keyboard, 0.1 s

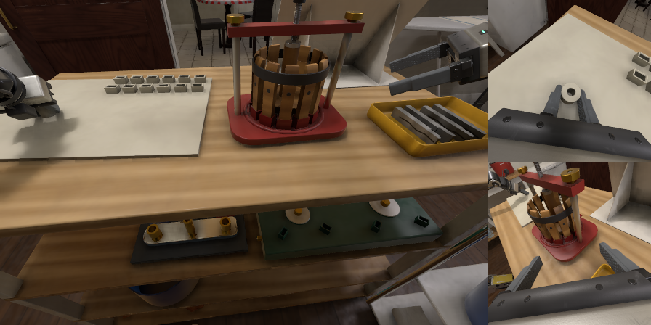R 289 150 391, -75 53 39, 46 0 89, 110. L -493 258 456, -30 70 65, 91 0 42, 29. Base. Head 5 44. Camera 283, 0 70 72, 100 0 0

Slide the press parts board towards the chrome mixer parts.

R> x1 L> d2 w11 x9
